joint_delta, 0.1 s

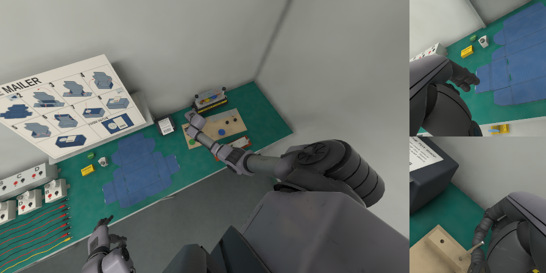R joints 17 0 56 -20 -34 30, 577 -304 855, 7 -2 -100, 95 -30 7, 0, tips 16 37 108, 21 52 109, 5 43 72, -11 40 64, -27 37 57. L joints -20 24 124 14 -65 14, 381 347 1005, 0 0 -100, -100 0 0, 96, tips 15 12 123, 26 -105 124, 5 -106 125, -16 -106 122, -40 -102 103. Torso joints 641. Base. Camera 197 -42 1728, 24 -27 -93, -74 -67 0

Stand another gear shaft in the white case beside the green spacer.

R494500525509482489501t501504498i500497498m500500497r500500497l500500498
